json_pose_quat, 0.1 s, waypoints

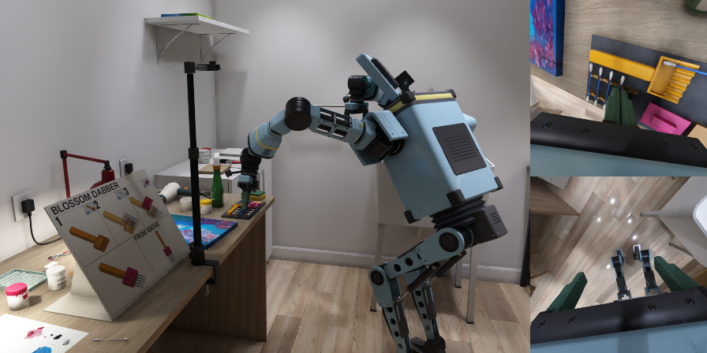R 363 43 298, 0 0 -100, 0 -100 0, 110. L 422 640 26, -24 35 -91, 52 -74 -43, 1. Base. Camera -957 1633 556, 76 -61 -23, -62 -78 -1
{"right": {"position": [0.363, 0.043, 0.298], "rotation": [0.000, -1.000, 0.000, 0.000], "gripper": 0.110}, "left": {"position": [0.422, 0.640, 0.026], "rotation": [0.208, -0.931, -0.292, 0.066], "gripper": 0.001}, "base": [0.000, 0.000, 0.000]}

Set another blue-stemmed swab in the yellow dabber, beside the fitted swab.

{"left": {"position": [0.426, 0.637, 0.036], "rotation": [0.208, -0.932, -0.291, 0.065], "gripper": 0.000}}
